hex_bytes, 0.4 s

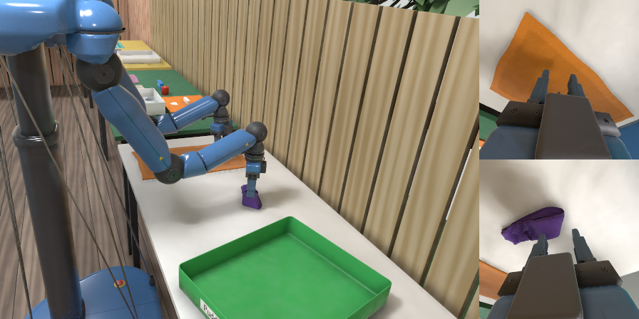R 87 700 1225, -1 100 -1, -4 -1 -100, 50. L -30 686 1552, 7 100 2, -60 6 -80, 40. Base. Camera 1557, 3 43 90, 100 -7 0

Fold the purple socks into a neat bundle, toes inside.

8367FE94380080080076B80080080080080080093E800800800
